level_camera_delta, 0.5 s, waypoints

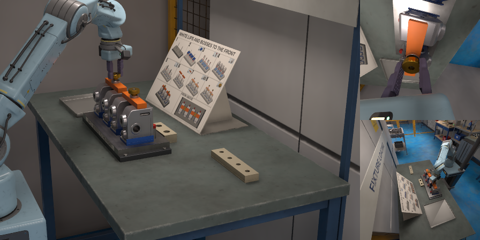R -221 519 1901, 0 100 0, -66 0 -75, 32. Base. Camera 707, 0 33 94, 100 0 0

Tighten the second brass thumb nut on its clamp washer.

R495501516500623501470 B500501500
